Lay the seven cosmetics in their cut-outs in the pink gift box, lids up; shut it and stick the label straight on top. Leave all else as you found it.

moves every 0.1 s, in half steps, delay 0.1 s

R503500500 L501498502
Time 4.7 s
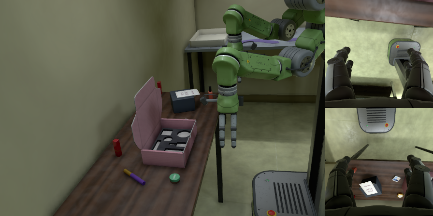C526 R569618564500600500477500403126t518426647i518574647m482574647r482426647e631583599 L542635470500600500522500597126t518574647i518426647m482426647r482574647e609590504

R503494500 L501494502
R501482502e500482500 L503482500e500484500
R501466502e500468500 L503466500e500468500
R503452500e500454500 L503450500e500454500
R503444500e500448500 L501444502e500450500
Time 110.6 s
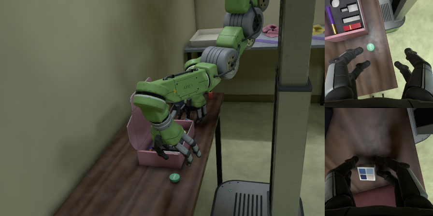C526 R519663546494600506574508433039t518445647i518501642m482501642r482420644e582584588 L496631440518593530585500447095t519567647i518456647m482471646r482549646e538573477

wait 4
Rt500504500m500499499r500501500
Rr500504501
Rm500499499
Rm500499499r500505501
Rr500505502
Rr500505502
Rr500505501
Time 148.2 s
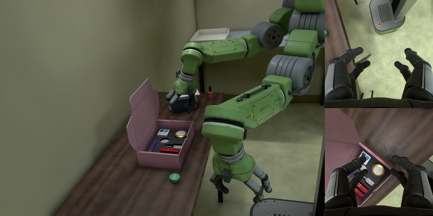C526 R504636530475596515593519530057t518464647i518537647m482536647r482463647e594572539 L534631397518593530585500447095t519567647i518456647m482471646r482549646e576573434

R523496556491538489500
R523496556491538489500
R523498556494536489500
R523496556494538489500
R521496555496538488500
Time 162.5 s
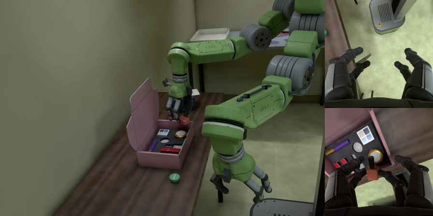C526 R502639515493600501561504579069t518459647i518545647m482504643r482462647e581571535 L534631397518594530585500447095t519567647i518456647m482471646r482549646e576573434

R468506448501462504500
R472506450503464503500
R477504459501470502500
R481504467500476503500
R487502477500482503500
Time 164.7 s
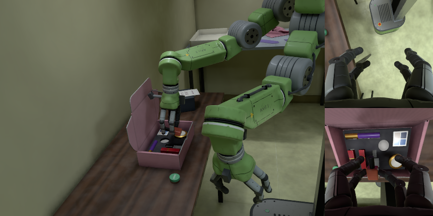C526 R492641501491600500530503595069t518459647i518545647m482504643r482462647e570566527 L534631397518593530585500447095t519567647i518456647m482471646r482549646e577573434

hold
R501504502
R501510502500500497500
R501522502498500494500
R500530500498500494500
R500538500498500494500
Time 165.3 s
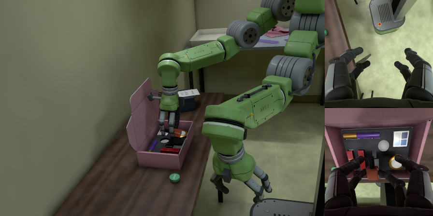C526 R492645501493600499530503595069t518459647i518545647m482504643r482462647e567564527 L534631397518594530585500447095t519567647i518456647m482471646r482549646e577573434

R500536500
R501532502499500498500
R504526502
R504516502
R504510502
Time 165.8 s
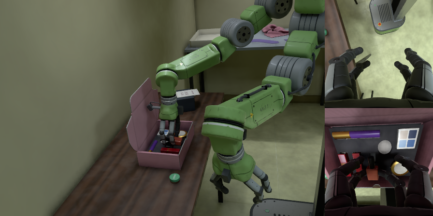C526 R492654501496600498530503595069t518459647i518545647m482504643r482462647e563563526 L534631397518594530585500447095t519567647i518456647m482471646r482549646e577573434

R500502500
hold
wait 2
R504498502
hold
hold
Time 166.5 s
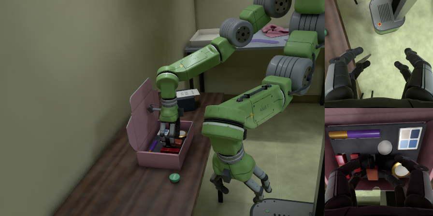C526 R492655501496600498530503595069t518459647i518545647m482504643r482462647e563563526 L534631397518593530585500447095t519567647i518456647m482471646r482549646e577573434

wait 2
R506500501
R506502501500500503500
R506504501
R506504501
R503506500
hold
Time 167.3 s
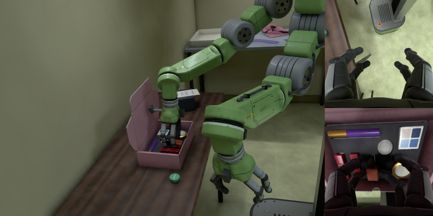C526 R492656501495600498530503595069t518459647i518545647m482503643r482462647e563563526 L534631397518594530585500447095t519567647i518456647m482471646r482549646e577573434

R501502502
hold
hold
Rm500508503r500499500
Rm500511504r500497500
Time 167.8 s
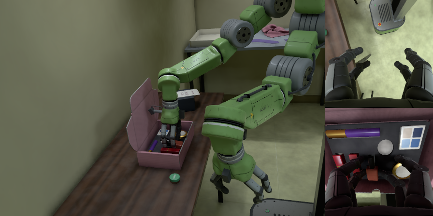C526 R492657501495600498530503595069t518459647i518545647m482503643r482462648e563563525 L534631397518593530585500447095t519567647i518456647m482471646r482549646e577573434

Ri500499499m500511504r500496500
Rr500497500
Rm500501500r500499500
Rm500499499r500501500
Ri500501501m500497499
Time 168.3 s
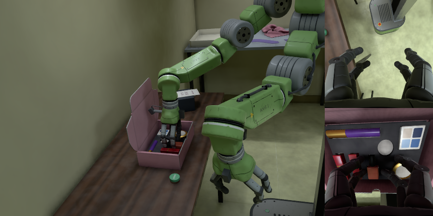C526 R492657501495600498530503595068t518459647i518543646m482512646r482460648e563563525 L534631397518593530585500447095t519567647i518456647m482471646r482549646e577573434

Rm500495498
Rm500497499
Rm500499500
Rm500501501
Ri500501500
Rm500501500 Lt500488500i500503500m500491500r500497500
R504496502 L496500508500498500500t500482499i500505500r500494500
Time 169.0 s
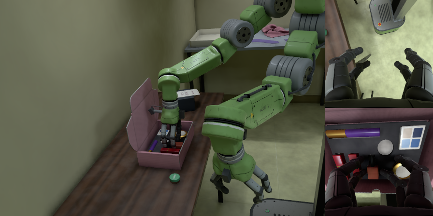C526 R492657501495600498530503595069t518459647i518544647m482509646r482460648e563563525 L534631397518593530585500447093t519565647i518456647m482469647r482548646e577573434

R504494502 L490502519t500479499i500505500m500492500
R503486500 L478508533500494500500t500483499r500495500
R501476502m500501501r500499500 L467512548500490500500t500489500r500495500
R503452503r500499499 L455516565503488500500t500496500i500508499m500507499r500491500
R508434507i500499500m500501501 L444518577503486500500t500499500i500501500m500499500r500498500
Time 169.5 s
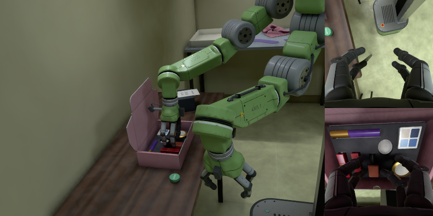C526 R492652501495600498530503595069t518459647i518545647m482511646r482460647e565564526 L527634407517593532588500452062t519540646i518462646m482463646r482540646e576574437

R524430514 L438522586503484500500t500495500i500507500m500506500r500493500
R547438526 L434524590503482500500t500498500i500497500m500496500r500501500
R576458539 L434522590503482500500i500497500m500497500
R594474550 L434522590503482500500
R605486556 L435522589503484500500
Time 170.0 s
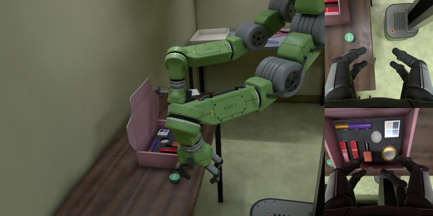C526 R506638508494600498530504595069t518459647i518544647m482511646r482459647e583572533 L509640429514592536594499466060t519538646i518462646m482462646r482538646e571576440

R604486558 L439520583503484500500
R601488555 L446518570504486502500
R596490551 L456514557503488503500
R582490544 L470508540501492502500
R567492535 L482504525501494502500
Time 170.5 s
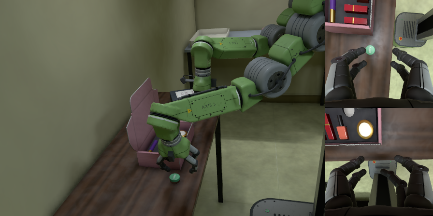C526 R530635521494600498530504595069t518459647i518544647m482511646r482459647e609576542 L496645446510592539597499476061t519538646i518462646m482461646r482538646e564576443

R546494525 L492502512
R531498516 L498500504
hold
R505500503
hold
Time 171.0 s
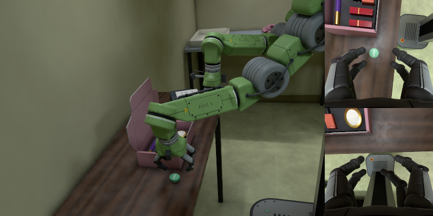C526 R537634525494600498530504595069t518459647i518544647m482511646r482459647e615576544 L495645448509591540597500478061t519538646i518462646m482461646r482538646e563576443

hold
Lt500512500i500489500m500490500r500492500
Lt500514500i500488500m500488500r500492501
Lt500513500i500488500m500488500r500492501
Lt500507500i500492500m500491500r500492500
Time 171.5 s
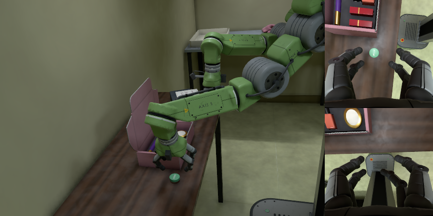C526 R537634525495600498530503595069t518459647i518544647m482511646r482459647e615576544 L495645448509591540597500478084t519551646i518451647m482451646r482531647e563576443

Li500495500m500493500r500492500
hold
hold
hold
hold
L503502503
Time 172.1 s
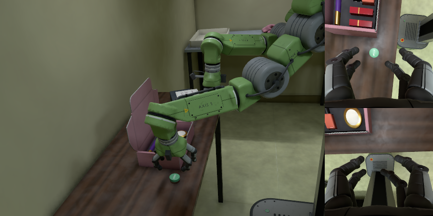C526 R537634525495600498530503595069t518459647i518544647m482511646r482459647e615576544 L495645448509591540597500478092t519554647i518446647m482445647r482523647e563576443

L502510506
L502520509
L503528513
L504538517
L505546519
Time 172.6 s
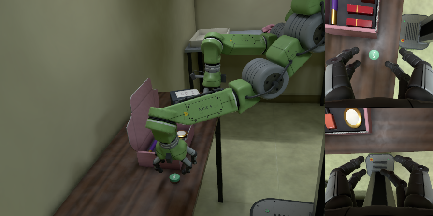C526 R537634525495600498530503595069t518459647i518544647m482511646r482459647e615576544 L495652450509591540597500478092t519554647i518446647m482445647r482523647e563578444

L505542519
L505536516
L504524512
L505514509
R503498500 L504508505
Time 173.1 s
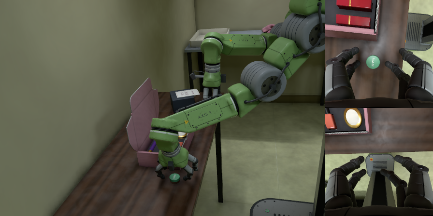C526 R537634525495600498530503595069t518459647i518544647m482511646r482459647e615576544 L496660454509591540597500478092t519554647i518446647m482445647r482523647e563580445

L503504503
hold
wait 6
Li500509500m500512501r500494501
hold
Lm500512501r500494500
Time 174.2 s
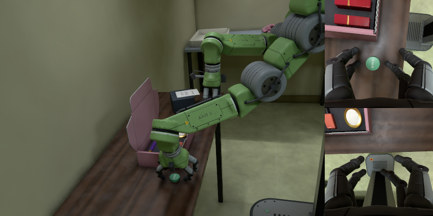C526 R537634525495600498530503595069t518459647i518544647m482511646r482459647e615576544 L496661454509591540597500478088t519554647i518450647m482449647r482521648e563580445

Lm500510500r500492499
Lm500507499r500492498
Lr500492499
Lr500492498
Lm500501500r500493499
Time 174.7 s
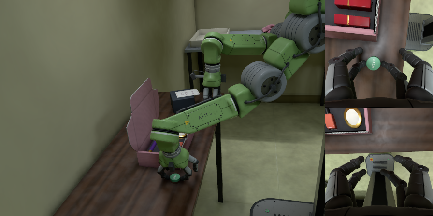C526 R537634525495600498530503595069t518459647i518544647m482511646r482459647e615576544 L496661454509591540597500478083t519554647i518455647m482461647r482511647e563580445

Lm500503500r500492498
Lm500505500r500491497
Lm500507499r500490496
Lm500509499r500490495
Lm500511499
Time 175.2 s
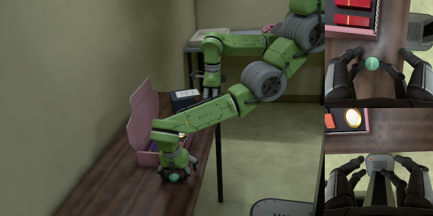C526 R537634525495600498530503595069t518459647i518544647m482511646r482459647e615576544 L496661454509591540597500478083t519554647i518455647m482459647r482507646e563580445

L503494500m500512499
L503488500
L503478500
L500464503
L492440506499502498500
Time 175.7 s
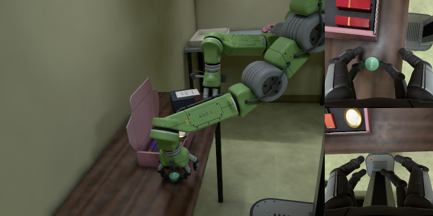C526 R537634525495600498530503595069t518459647i518544647m482511646r482459647e615576544 L496658454509591540597500478083t519554647i518455647m482460647r482507646e564579445

L484424515
L480422542500504500500
L483434571
L489456597502504499500
L497478611502504499500
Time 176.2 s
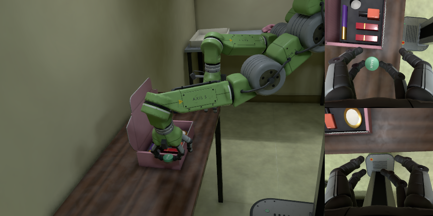C526 R537634525495600498530503595069t518459647i518544647m482511646r482459647e615576544 L492641464510592539597500476083t519554647i518455647m482460647r482507646e562574449

L504490616500504500500
L502494614501504502500
L501496612
L500500608502504499500
L500502592
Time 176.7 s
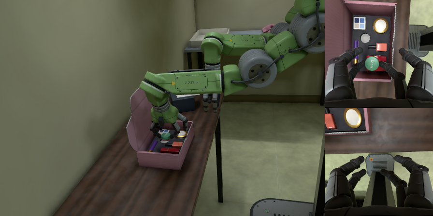C526 R537634525495600498530503595069t518459647i518544647m482511646r482459647e615576544 L492639494512592538596500472083t519554647i518455647m482460647r482507646e560573458

Re500498500 L498502574501502502500e485504525
L499502550
L500500531
L503500513
hold
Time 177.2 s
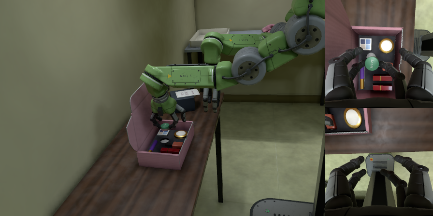C526 R537634525495600498530503595069t518459647i518544647m482511646r482459647e615576544 L491640508512592538596500471083t519554647i518455647m482460647r482507646e557574462

hold
hold
hold
hold
hold
L501502502
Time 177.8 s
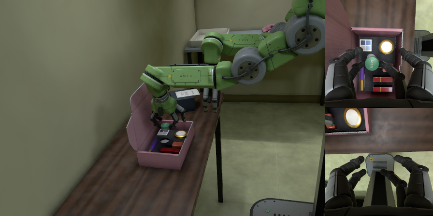C526 R537634525495600498530503595069t518459647i518544647m482511646r482459647e615576544 L491640509512591539596500471083t519554647i518455647m482460647r482507646e558574462

L498510501
L495520504502502499500
L493530503
L493536503
L494538502
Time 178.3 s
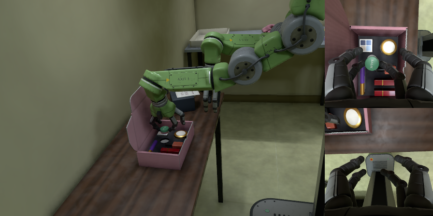C526 R537634525495600498530503595069t518459647i518544647m482511646r482459647e615576544 L490646509513591539595499470083t519554647i518455647m482460647r482507646e554574463

L498534501
L500526500
L501516502
L501510502
hold
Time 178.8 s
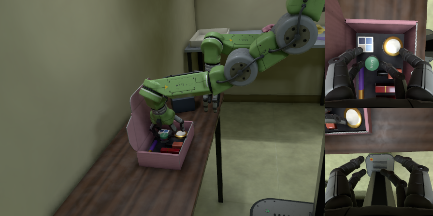C526 R537634525495600498530503595069t518459647i518544647m482511646r482459647e615576544 L489653510513591539595499470083t519554647i518455647m482460647r482507646e552575464

hold
hold
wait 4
L500500500
hold
L502502499
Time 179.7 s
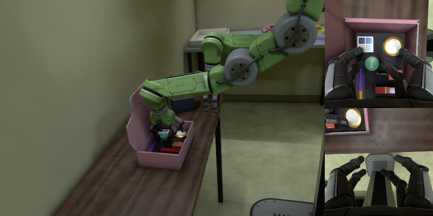C526 R537634525495600498530503595069t518459647i518544647m482511646r482459647e615576544 L489653510513591539595499470083t519554647i518455647m482460647r482507646e552575464

L502506499500498500500
L503508500
L503506500
L503504500
Lr500499500
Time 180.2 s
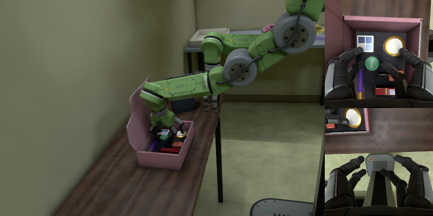C526 R537634525495600498530503595069t518459647i518544647m482511646r482459647e615576544 L489655510512591539596500471083t519554647i518455647m482460647r482507646e552575464

Lm500509499r500498499
hold
Lr500493497
Lr500490496
Lr500489495
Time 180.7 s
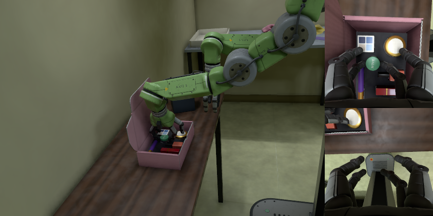C526 R537634525495600498530503595069t518459647i518544647m482511646r482459647e615576544 L488655510512591539596500471083t519554647i518455647m482461646r482509646e552575464

L504500499r500489495
L504496499r500489495
L503492500
L503488500
L502486499
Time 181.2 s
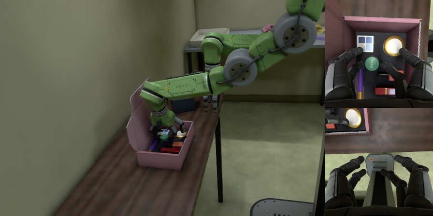C526 R537634525495600498530503595069t518459647i518544647m482511646r482459647e615576544 L489654510512591539596499471083t519554647i518455647m482460647r482507646e552575464

L502490499
hold
hold
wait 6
L503500500
L503502500
